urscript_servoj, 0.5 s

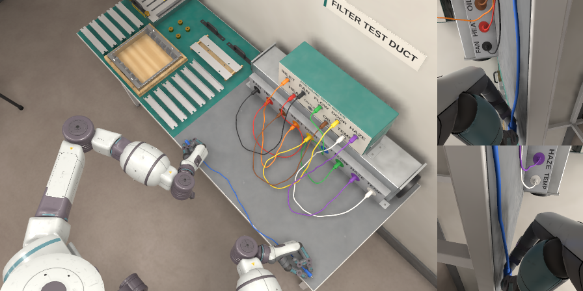R joints 118 52 -98 118 13 -110 41, 740 -364 19, 3 -88 -47, 100 0 8, 0, tips 20 44 153, 25 72 155, 9 55 80. L joints 120 49 -100 119 14 -109 42, 747 319 20, 11 87 -48, -99 9 -8, 0, tips 19 -45 152, 25 -73 155, 9 -54 81. Torso joints 268. Base. Camera 546 -370 1479, 18 37 -91, 75 -65 -12
servoj([2.0548, 0.9082, -1.7030, 2.0665, 0.2332, -1.9263, 0.7133]) # right
rq_move(255) # right
set_thumb([0.020, 0.044, 0.153]) # right
set_index([0.025, 0.072, 0.155]) # right
set_middle([0.009, 0.055, 0.080]) # right
servoj([2.0886, 0.8493, -1.7440, 2.0830, 0.2419, -1.9061, 0.7272]) # left
rq_move(255) # left
set_thumb([0.019, -0.045, 0.152]) # left
set_index([0.025, -0.073, 0.155]) # left
set_middle([0.009, -0.054, 0.081]) # left
set_torso([0.268])
set_base([0.000, 0.000, 0.0000])

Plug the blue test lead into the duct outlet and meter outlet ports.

servoj([2.1567, 0.8524, -1.7148, 2.1106, 0.2844, -1.8545, 0.5403]) # right
set_thumb([0.022, 0.052, 0.151]) # right
set_index([0.026, 0.062, 0.152]) # right
set_middle([0.009, 0.056, 0.079]) # right
servoj([2.1925, 0.8021, -1.7333, 2.1116, 0.3020, -1.8137, 0.5680]) # left
rq_move(254) # left
set_thumb([0.024, -0.052, 0.150]) # left
set_index([0.025, -0.064, 0.152]) # left
set_middle([0.009, -0.056, 0.078]) # left
